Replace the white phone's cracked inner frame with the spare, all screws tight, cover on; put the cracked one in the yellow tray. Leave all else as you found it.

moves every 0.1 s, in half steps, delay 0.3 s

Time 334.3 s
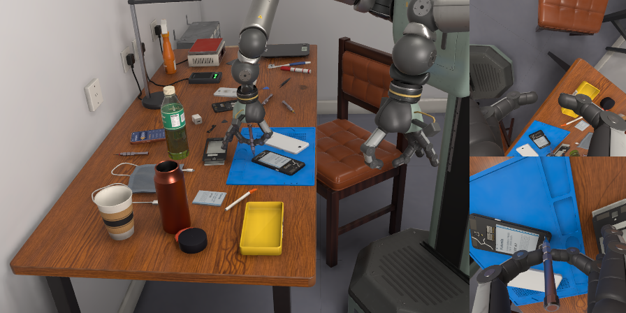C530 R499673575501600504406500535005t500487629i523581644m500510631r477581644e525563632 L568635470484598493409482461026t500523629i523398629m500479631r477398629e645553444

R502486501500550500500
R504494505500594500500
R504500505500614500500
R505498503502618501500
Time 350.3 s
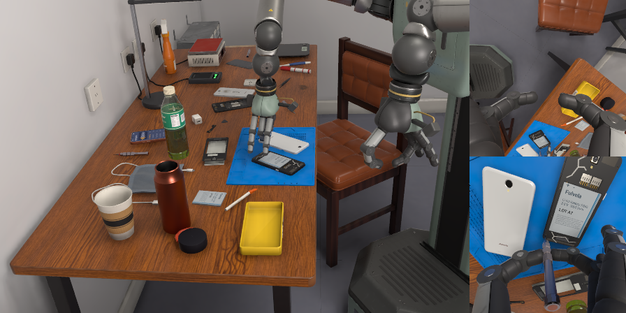C530 R510674586495600500498500400005t500487629i523581644m500510631r477581644e526568650 L568635470484598493409482461026t500523629i523398629m500479631r477398629e645553444

R505504503498380499500e503494507
R505502503500378500500
R505502503500378500500
R504504505500378500500
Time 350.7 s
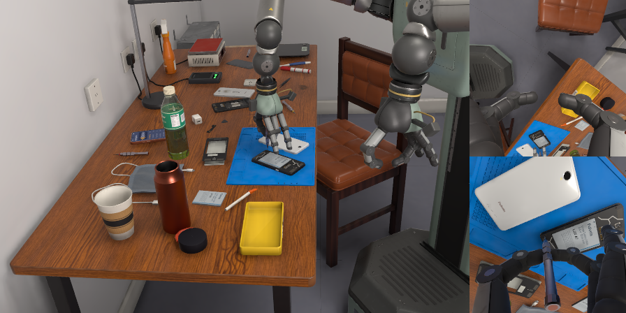C530 R511674586497600497568500427005t500487629i523581644m500510631r477581644e527567652 L568635470484598493409482461026t500523629i523398629m500479631r477398629e645553444

R503502507498382499500e500504500
R503502507499382497500e497510501
R501504505500380500500e497512498
R501504505500380500500e496510495
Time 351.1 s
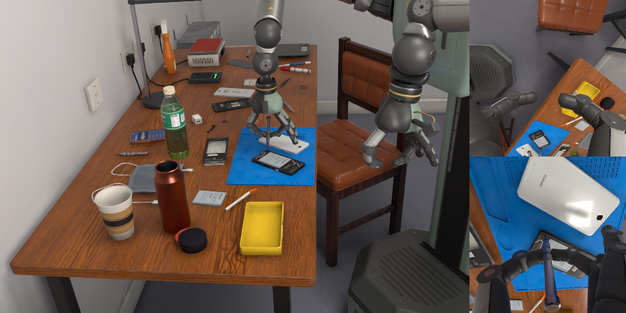C530 R512674587500600496598500519005t500487629i523581644m500510631r477581644e528566653 L568635470484598493409482461026t500523629i523398629m500479631r477398629e645553444

R500502507500380500500e495510492
R499502506500378500500e494512490
R498504503501380498500
R498502503501380498500e494508483
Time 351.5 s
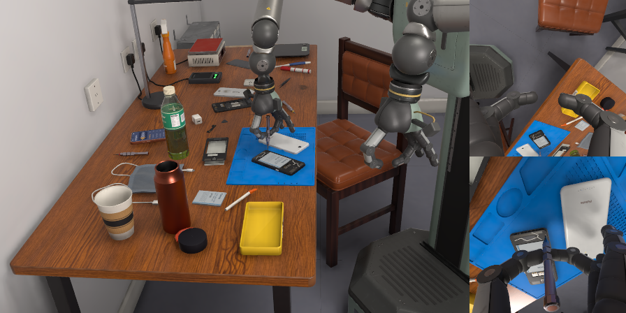C530 R511674588503600498557500582005t500487629i523581644m500510631r477581644e527567652 L568635470484598493409482461026t500523629i523398629m500479631r477398629e645553444

R498502503500378500500e494512490
R499504502498380499500
R497502501500380500500
R497502501500380500500
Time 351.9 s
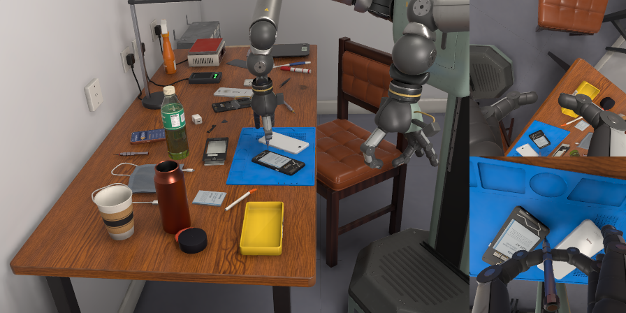C530 R511674588503600501472500596005t500487629i523581644m500510631r477581644e526568651 L568635470484598493409482461026t500523629i523398629m500479631r477398629e645553444

R498502499500388500500e502478478
R500504500500430500500
R501502503500472500500
R501502503
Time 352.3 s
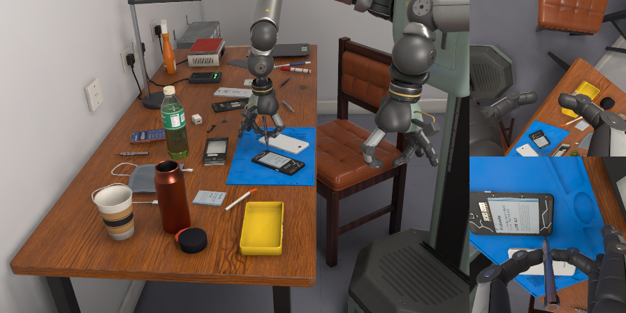C530 R510674588501600504409500540005t500487629i523581644m500510631r477581644e527565647 L568635470484598493409482461026t500523629i523398629m500479631r477398629e645553444

hold
hold
R502494501
R501486503500508500500
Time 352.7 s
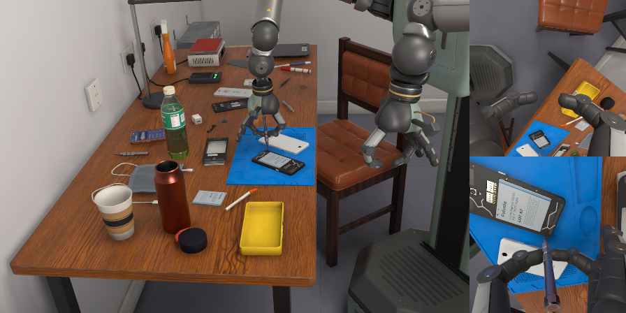C530 R510674587501600504404500529005t500487629i523581644m500510631r477581644e527564646 L568635470484598493409482461026t500523629i523398629m500479631r477398629e645553444

R501486503500550500500
R505494503500594500500
R507498504500614500500
R505498503500618500500e498520515
R505498503502618501500
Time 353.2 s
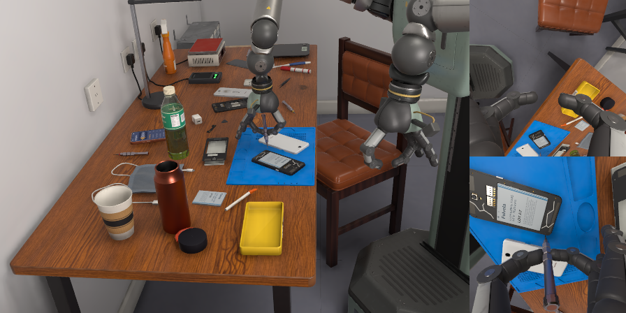C530 R510672588502600503415500553005t500487629i523581644m500510631r477581644e527565649 L568635470484598493409483461026t500523629i523398629m500479631r477398629e645553444

R504498500502620501500
R505500499500618500500
R505500499499618502500e500516512
R505500499500618500500
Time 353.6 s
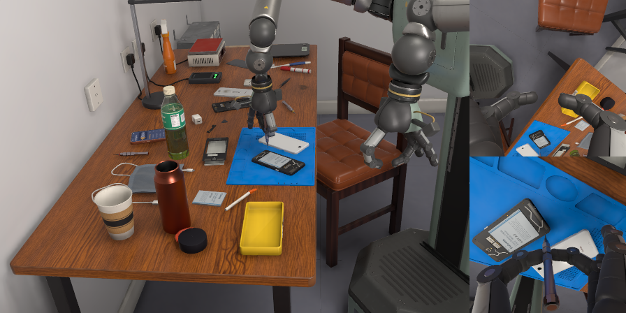C530 R511672588504600501487500599005t500487629i523581644m500510631r477581644e527570653 L568635470484598493409483461026t500523629i523398629m500479631r477398629e645553444

R504498498500618500500
R504498498500618500500
R502498497502618501500e498512503
R502498497502620501500
